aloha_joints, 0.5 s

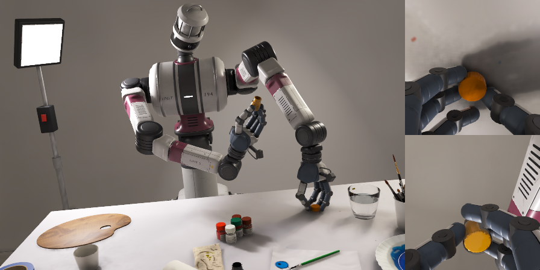R joints 78 -11 78 59 -98 80 -127, 578 224 336, 28 40 87, -63 77 -14, 19, tips 0 -15 143, 23 -2 142, 0 22 147, -23 16 147. L joints 124 2 -22 79 33 -39 73, 620 383 18, 0 -1 -100, 35 -94 1, 18, tips 0 18 145, 23 -15 146, 0 -18 146, -23 2 143. Torso joints 152. Camera 1786 92 550, -97 -3 -22, -1 99 -10
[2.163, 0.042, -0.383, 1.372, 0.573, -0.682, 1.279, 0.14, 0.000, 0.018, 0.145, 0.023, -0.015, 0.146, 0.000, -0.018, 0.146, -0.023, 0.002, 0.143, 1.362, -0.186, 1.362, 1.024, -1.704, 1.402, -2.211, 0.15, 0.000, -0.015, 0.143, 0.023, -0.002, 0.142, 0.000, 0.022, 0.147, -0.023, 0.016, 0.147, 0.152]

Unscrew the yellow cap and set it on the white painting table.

[2.160, 0.043, -0.383, 1.370, 0.574, -0.681, 1.278, 0.35, 0.000, 0.033, 0.145, 0.023, -0.030, 0.146, 0.000, -0.033, 0.146, -0.023, -0.019, 0.145, 1.363, -0.186, 1.362, 1.024, -1.704, 1.401, -2.211, 0.04, 0.000, 0.001, 0.136, 0.023, -0.002, 0.142, 0.000, 0.007, 0.143, -0.023, 0.004, 0.142, 0.152]
